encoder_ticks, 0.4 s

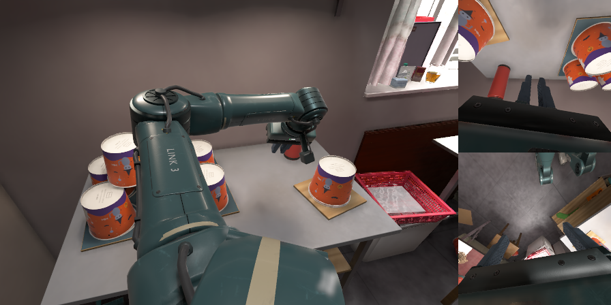R joints -7 128 28 125 -49 81 -136, 317 -269 1005, 0 0 -100, 0 100 0, 110. L joints 97 39 -101 91 -116 79 -106, 600 239 869, 46 25 -85, -32 94 10, 14. Torso joints 276. Base. Camera 7 215 1259, 79 23 -57, 28 -96 0
1966,3508,2362,3475,1488,2971,502,110,3157,2489,894,3084,731,2944,836,14,276,0,0,2048

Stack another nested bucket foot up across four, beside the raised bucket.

1966,3508,2362,3475,1489,2971,502,110,3109,2305,887,2922,734,2859,767,14,276,0,0,2048
